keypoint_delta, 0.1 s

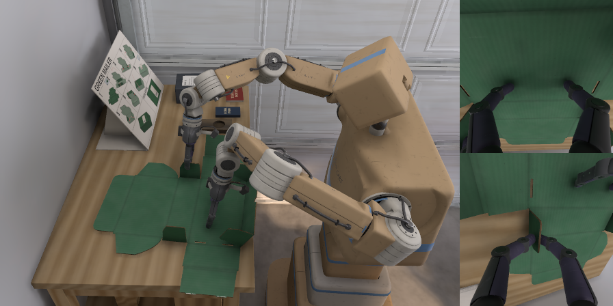R -129 941 983, -11 96 -26, -8 -27 -96, 0, tips 0 -9 146, 0 7 147. L -50 987 831, -22 98 2, -9 0 -100, 85, tips 0 55 146, 0 -46 145. Base. Camera 1825, 1 67 74, 100 -1 0

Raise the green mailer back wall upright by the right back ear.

R524494498491499501492499501t500521487i500467478 L500509501502501504502501495t500495501i500496501 B500500500
